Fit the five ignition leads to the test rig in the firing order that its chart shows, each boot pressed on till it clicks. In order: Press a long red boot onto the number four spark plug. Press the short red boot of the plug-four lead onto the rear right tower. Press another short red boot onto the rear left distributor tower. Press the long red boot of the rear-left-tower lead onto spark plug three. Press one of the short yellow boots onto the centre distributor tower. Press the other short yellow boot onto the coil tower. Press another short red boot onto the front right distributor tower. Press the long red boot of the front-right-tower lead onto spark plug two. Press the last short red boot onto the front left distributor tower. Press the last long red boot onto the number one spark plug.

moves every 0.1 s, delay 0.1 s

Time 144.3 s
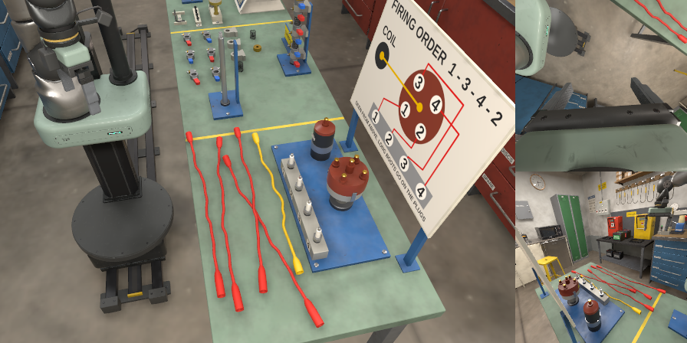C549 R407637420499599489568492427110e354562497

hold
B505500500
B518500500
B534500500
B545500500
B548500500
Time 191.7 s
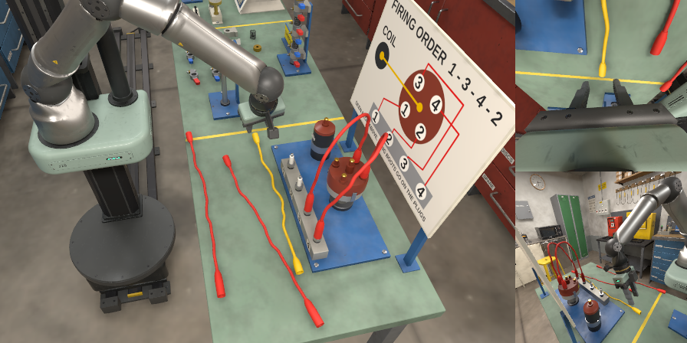C549 R500691459492591541406507468044e429589439

R499506503504507506500
R500504502502504503500
R500501501501502501500
hold
hold
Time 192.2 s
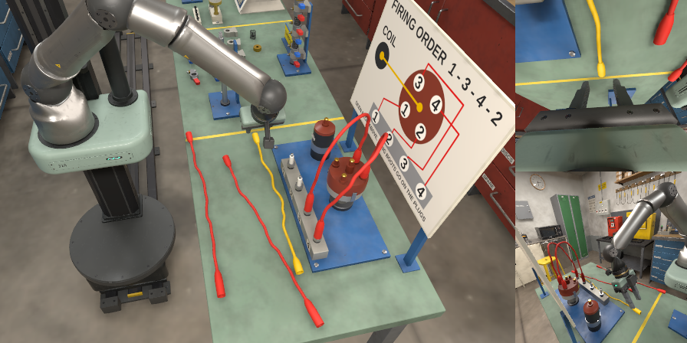C549 R500694461489587549402500479044e431592437

hold
R499510501500500500486
R498518503
R498520504500499500500
R498517503
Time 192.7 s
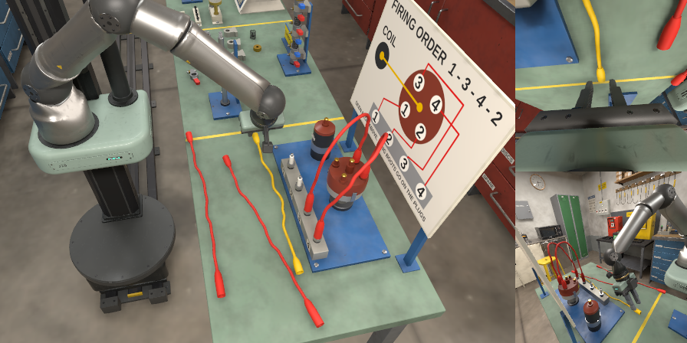C549 R499699461489587549402499479030e433594437

R499515503
R500512502
R500506501
R500502500
hold
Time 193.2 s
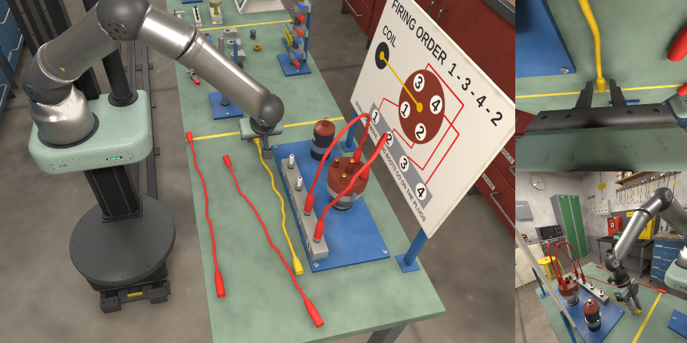C549 R499705462489587549402500478030e435597436

R500500500500500500470
hold
hold
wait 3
R500493499497499498500
R501486498494498496500
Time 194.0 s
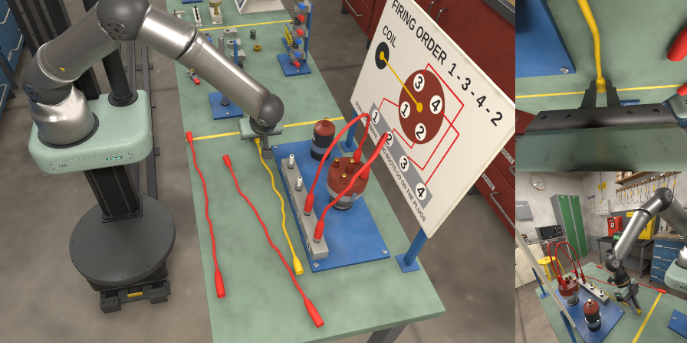C549 R499705462489587549402500478017e435597436

R503480496490497494500
R505478493487496493500
R506478490486495492500
R508481488485494491500
R511484486484494491500
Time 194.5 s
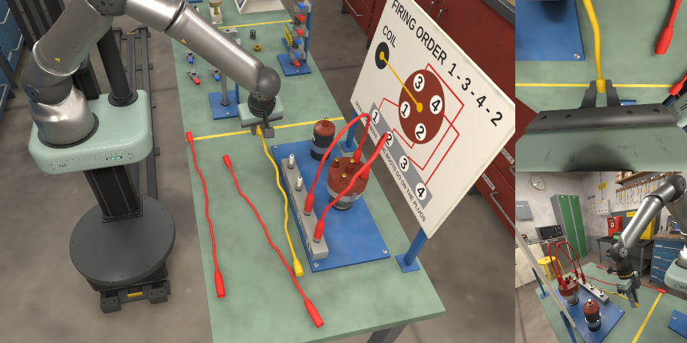C549 R501695459497595530404506471017e429587445

R512485484484495490500
R513487482484495490500
R514488481484495491500
R516489480484495491500
R516489479485494490500
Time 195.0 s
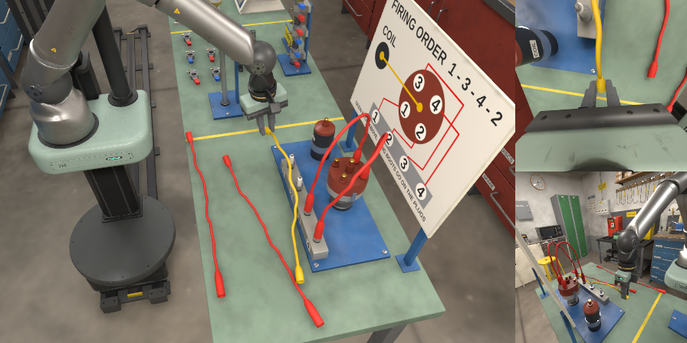C549 R507687450511599501409511459017e424581454

R517489477485494490500
R519488476484495491500
R520486476484495491500
R522485475484495490500
R525484473484495490500
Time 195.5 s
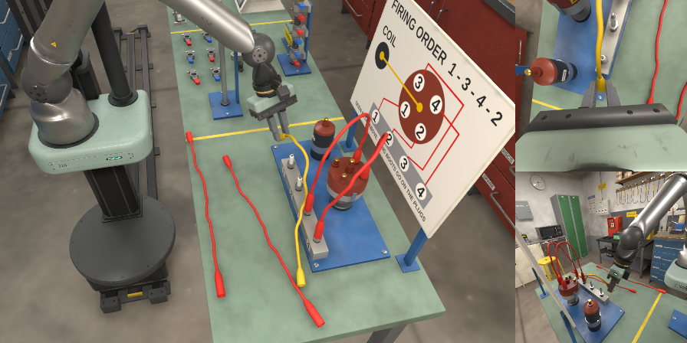C549 R516681437529592474416511446017e423580461

R527482473484495490500
R529479472485494490500
R533475471485494491500
R537473470484495491500
R539473470484495490500
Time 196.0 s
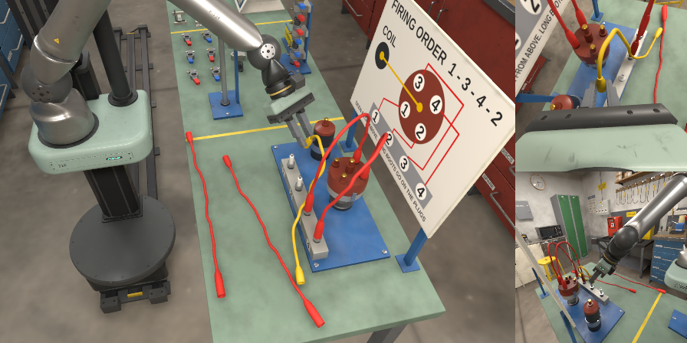C549 R532670421547575454424507435017e426583467

R538477471485495490500
R536483473487495492500
R528492480490496494500
R517499485493498495500
R508501493496499497500
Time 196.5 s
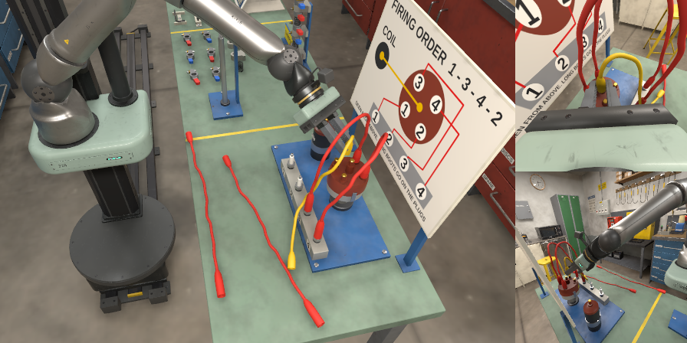C549 R550659406561554442431500428017e437593471

hold
hold
R500500500
hold
hold
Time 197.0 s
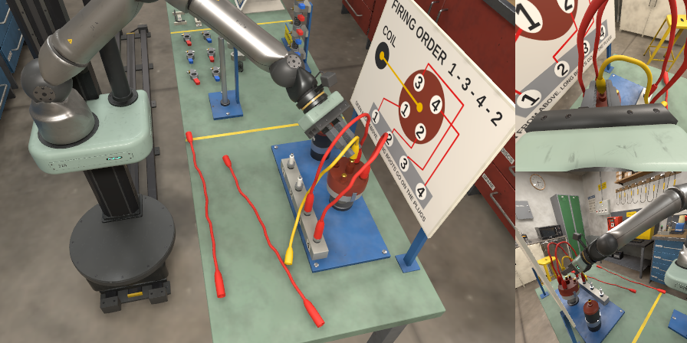C549 R553660404563550441432499427017e439596473

hold
hold
hold
hold
hold
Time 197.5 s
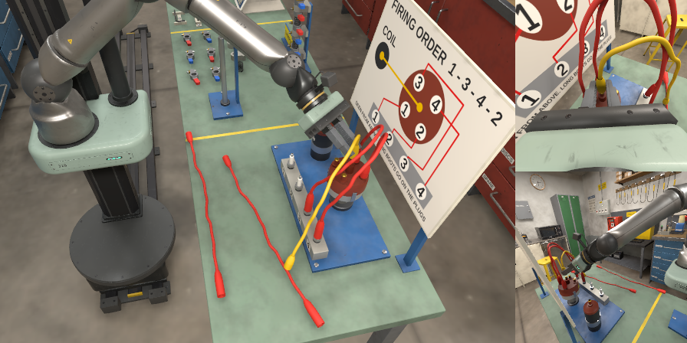C549 R553660404563550441432499427017e439596473

hold
hold
hold
hold
hold
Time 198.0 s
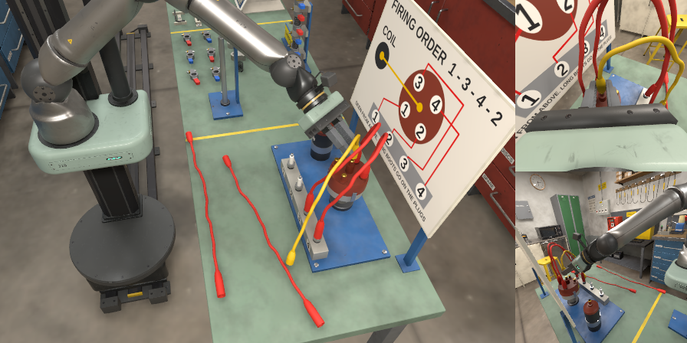C549 R553660404563550441432499427017e439596473

hold
hold
hold
hold
hold
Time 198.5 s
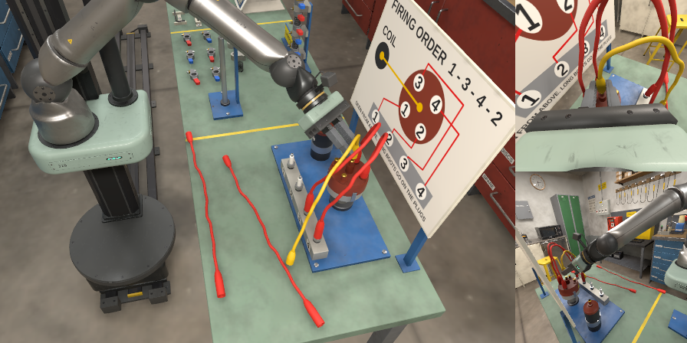C549 R553660404563550441432499427017e439596473

hold
R500504500
R500509500
R500511500
R500511500
R500512500
R500514500
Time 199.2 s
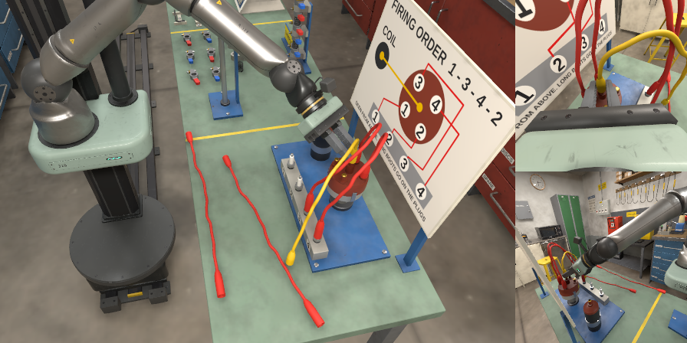C549 R553664404563550441432500427017e441598475

R500516500500501501500
R500517500
R500517500
R500512500
R500509500
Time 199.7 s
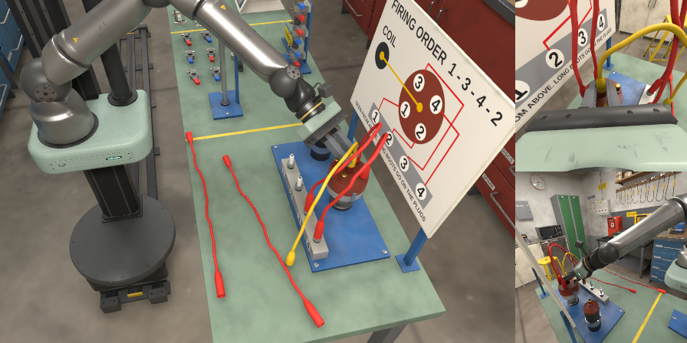C549 R553666404563548439431500428017e443602479

R500505500
R500501500
R500497500
hold
hold
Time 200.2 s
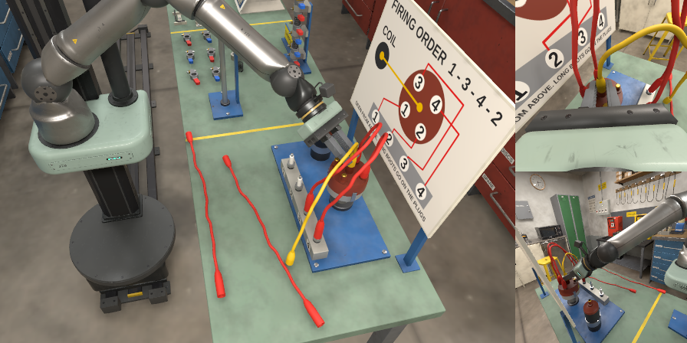C549 R553666404562550440431499428017e442600476

R500500500
hold
hold
hold
R500500500500500500510
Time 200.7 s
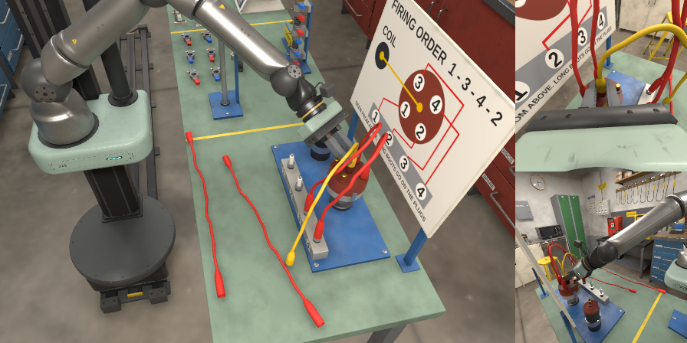C549 R553666404562550440431499428017e442600476

R500500500500500500507
hold
hold
R499500501
R494497505500498501500
R487492509500495503500
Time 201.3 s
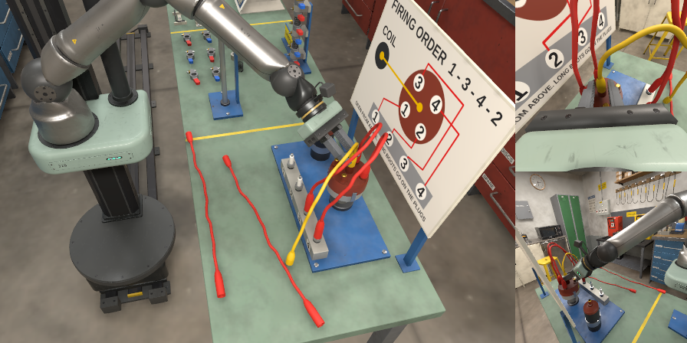C549 R553666404562550440431499428024e442600476

R477491509500491506500
R469494507500488508500
R463500497500487509500
R461508485500487509520
R465513477500487509500
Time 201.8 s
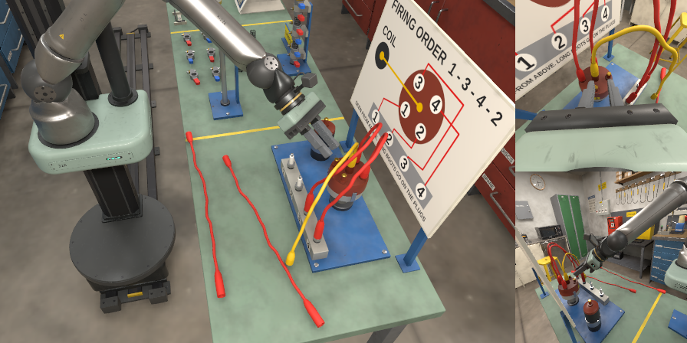C549 R539663408566557451445492417024e430586472

R472514475500489508500
R477513475501490507500
R482513478501491507500
R485511477500491506500e481500444
R488512480500491505500
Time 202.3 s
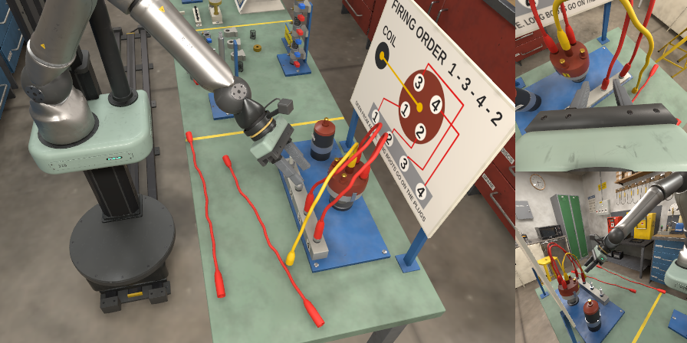C549 R524670395565567465465486407044e418579446

R488513479501491506500
R488514474500490507500e480514439
R488515471500489507500e480519443
R489518470501487508500e480529439
R488521464501486509500e479538437
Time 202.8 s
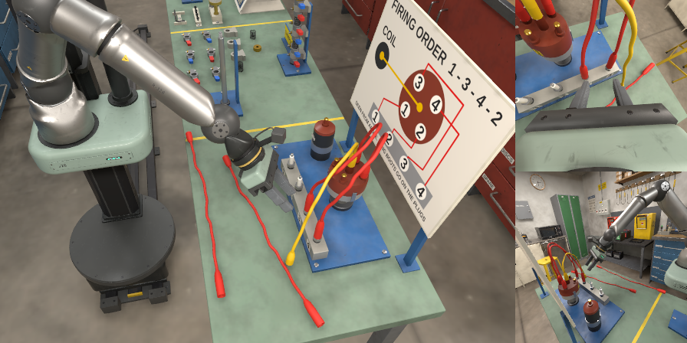C549 R517678382562575477484483403044e407585417

R490522465500485510500e483543444
R493523470500485510500
R496522477500486509500
R500520486500487508500
R502516494500490506500
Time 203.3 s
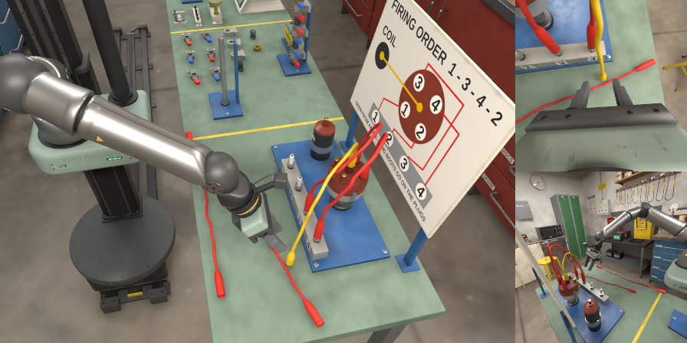C549 R512689366551586493514484402044e400606390

R503512498500493504500
R502506500
R501502500500499501500
hold
hold
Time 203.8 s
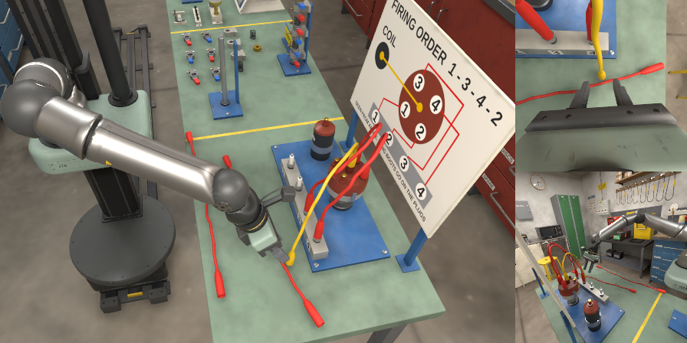C549 R513695364546589499526486405044e403614386

R505507500500501499486
R509515499
R510518500501500499500
R508515500
R506513500
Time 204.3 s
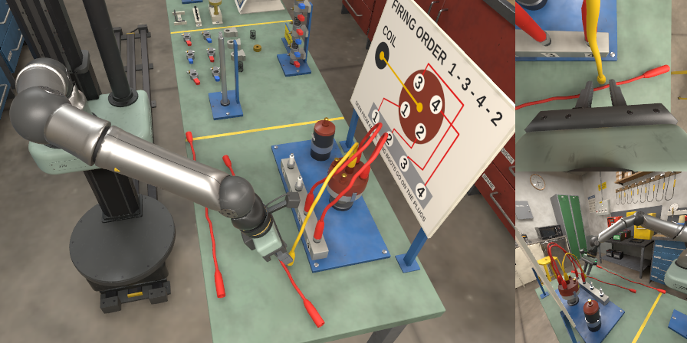C549 R516700364546589500526486404030e406618386

R506510500
hold
hold
R500499500500500500470
hold
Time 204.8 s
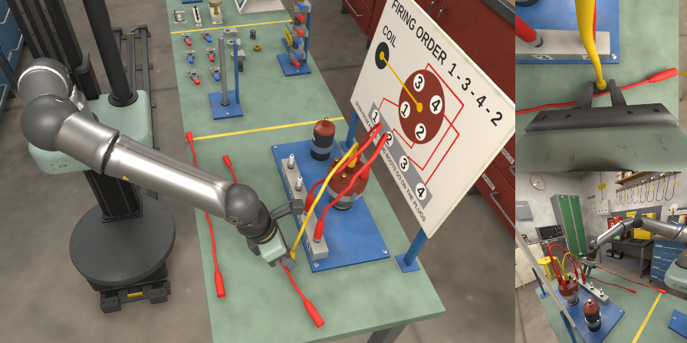C549 R518704364547588500526486404030e408621386

hold
hold
hold
hold
R500491503501500499500
R500480508
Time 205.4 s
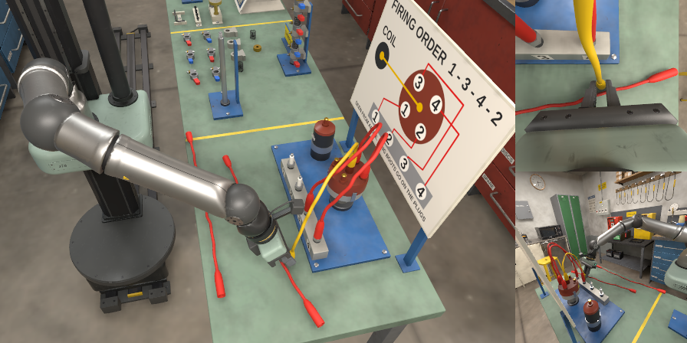C549 R518704364547588500526487404016e408621386

R499472519502501498500
R499470531504501498500
R499470540504501498500
R500473546504501498500e493473513
R501476549503501498500e495475515
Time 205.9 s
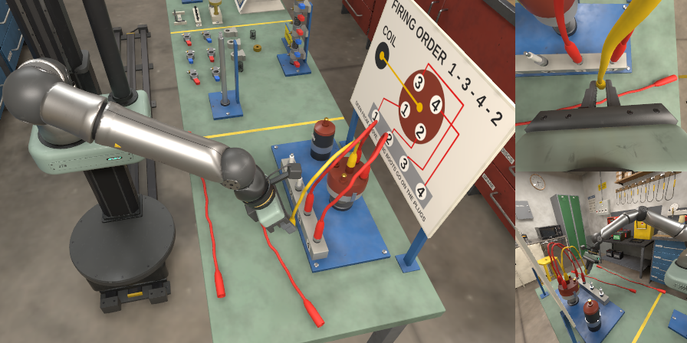C549 R518688379550586504523491403016e404610390

R502477550503501498500
R505479551503500498500
R508479550503500498500
R510480549503501498500
R513481549
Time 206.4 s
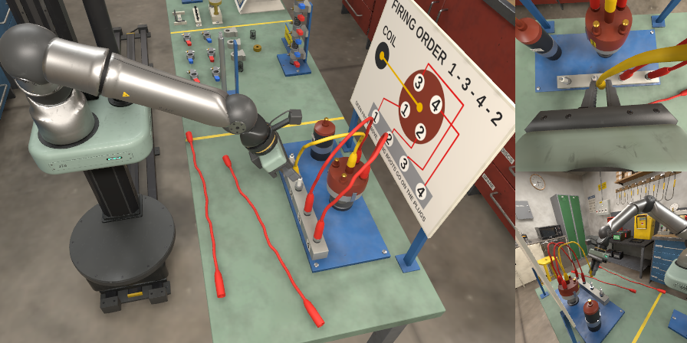C549 R521676406554584508521495402016e404597400

R515481549502500499500
R517482548502500499500
R519483547
R522486547501500499500
R525491542501500499500
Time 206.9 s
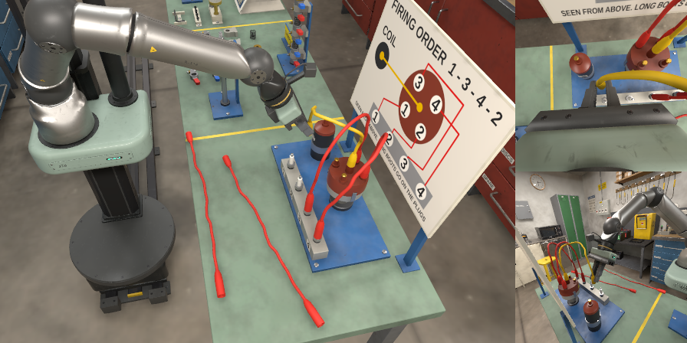C549 R532667433555583510521498402016e413590414

R526495534501500498500
R523501522501501498500
R518503512
R510502505
hold
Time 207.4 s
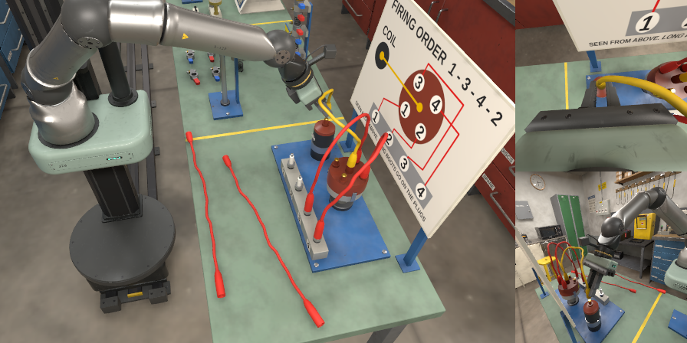C549 R544666446557581511520499402016e424593423

hold
hold
hold
R500505500501499501500e502506493
R500510500502499501500
R500512499
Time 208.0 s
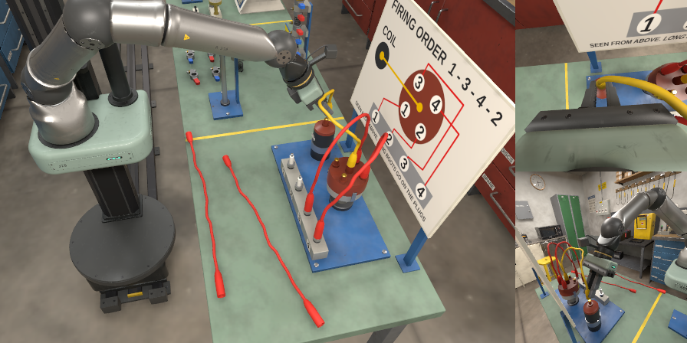C549 R544666446557581511520499402016e425594422

R500511501
R500511500
R500515500
R501515500
R501515500
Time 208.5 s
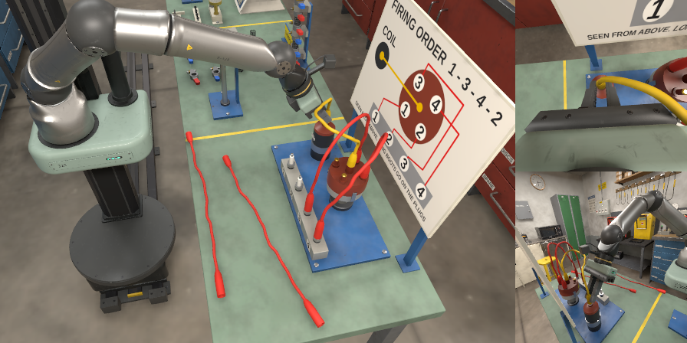C549 R544672446557581513521501402016e426596421

R501515500
R501511500
R501508500
R501505500
R501501500
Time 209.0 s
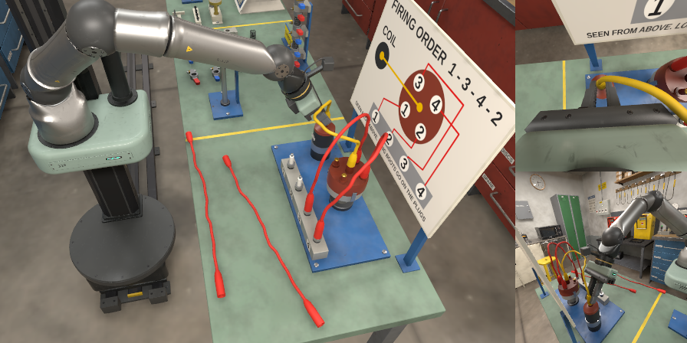C549 R544673446558580513520501402016e426596421

R501498500
R501497500
hold
hold
R500500500500500500500
